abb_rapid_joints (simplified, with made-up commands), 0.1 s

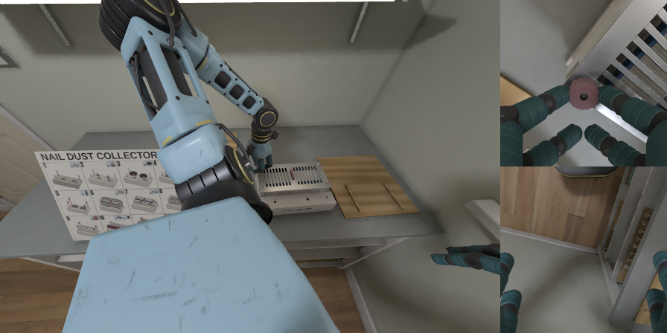R joints 108 22 -87 99 108 -97 -12, 411 -22 275, 0 0 -100, 0 100 0, 112, tips 19 -66 131, 19 66 131, -19 66 131, -19 -66 131. L joints 22 134 -60 132 112 -49 116, 222 458 103, -8 -4 -100, 43 -90 0, 19, tips 19 18 130, 19 -18 131, -19 -9 128, -19 9 128. Torso joints 700. Base. Head 72 49. Camera 76 76 577, 20 63 -75, 95 -30 0
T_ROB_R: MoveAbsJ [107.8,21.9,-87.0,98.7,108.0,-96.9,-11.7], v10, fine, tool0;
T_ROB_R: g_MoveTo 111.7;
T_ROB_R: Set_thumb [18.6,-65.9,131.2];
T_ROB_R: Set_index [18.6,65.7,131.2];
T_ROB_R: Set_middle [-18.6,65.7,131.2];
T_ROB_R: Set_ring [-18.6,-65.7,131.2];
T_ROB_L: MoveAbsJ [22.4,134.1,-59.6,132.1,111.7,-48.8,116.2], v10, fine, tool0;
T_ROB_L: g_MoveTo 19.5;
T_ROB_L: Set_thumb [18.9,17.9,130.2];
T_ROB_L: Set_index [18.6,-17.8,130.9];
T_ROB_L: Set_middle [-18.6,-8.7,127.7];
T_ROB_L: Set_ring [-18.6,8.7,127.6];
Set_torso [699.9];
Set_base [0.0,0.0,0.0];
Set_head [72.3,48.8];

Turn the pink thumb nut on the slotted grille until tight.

T_ROB_L: MoveAbsJ [26.0,132.6,-61.1,132.2,105.3,-52.1,81.9], v150, fine, tool0;
T_ROB_L: g_MoveTo 4.3;
T_ROB_L: Set_thumb [18.9,8.9,127.2];
T_ROB_L: Set_index [18.6,-1.8,124.9];
T_ROB_L: Set_middle [-18.6,-3.7,125.7];
T_ROB_L: Set_ring [-18.6,3.7,125.6];
Set_base [0.1,-0.1,0.0];
